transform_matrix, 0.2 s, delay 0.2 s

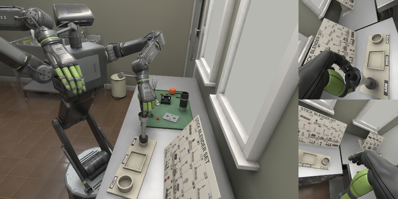R 392 -245 443, 0 0 -100, 100 0 0, 96, tips 15 -12 123, 21 106 124, 4 106 125, -13 107 122, -28 104 102. L 495 32 230, -1 0 -100, -88 47 1, 29, tips 15 -24 125, 24 -68 125, 6 -69 125, -10 -40 66, -21 -39 60. Base. Camera 953 -516 721, -53 68 -51, 78 63 3
right matrix: 0.000 1.000 -0.002 0.392 1.000 0.000 0.001 -0.245 0.001 -0.002 -1.000 0.443; gripper: 0.096; thumb: 0.015 -0.012 0.123; index: 0.021 0.106 0.124; middle: 0.004 0.106 0.125; ring: -0.013 0.107 0.122; little: -0.028 0.104 0.102
left matrix: -0.467 -0.884 -0.007 0.495 -0.884 0.467 0.003 0.032 0.000 0.008 -1.000 0.230; gripper: 0.029; thumb: 0.015 -0.024 0.125; index: 0.024 -0.068 0.125; middle: 0.006 -0.069 0.125; ring: -0.010 -0.040 0.066; little: -0.021 -0.039 0.060
base: 0.000 0.000 0.000

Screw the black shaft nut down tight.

left matrix: 0.318 -0.948 -0.008 0.496 -0.948 -0.318 -0.004 0.031 0.001 0.009 -1.000 0.231; ring: -0.010 -0.041 0.066; little: -0.021 -0.039 0.059
